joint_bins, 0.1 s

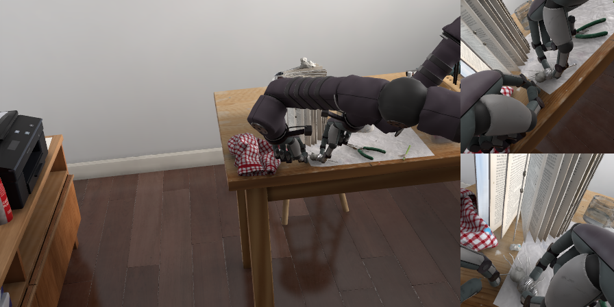R joints -31 61 -5 91 -90 47 156, 731 78 768, 33 19 -92, 65 -76 8, 6, tips 15 27 139, 15 58 140, 7 38 65, -10 37 57, -23 35 52. L joints 19 64 35 51 -13 61 -64, 743 194 762, -9 -10 -99, -42 90 -5, 0, tips 34 -89 106, 30 -117 140, 6 -31 67, -9 -29 61, -21 -30 57. Torso joints 413. Camera -118 1378 1524, 61 -66 -43, -76 -65 -8

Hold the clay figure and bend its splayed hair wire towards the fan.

128 127 128 129 126 126 128 0 128 128 128 128 128 128 128 128 128 128 128 128 128 128 128 126 131 129 121 127 131 128 0 128 128 128 128 128 128 128 128 128 128 128 128 128 128 128 128
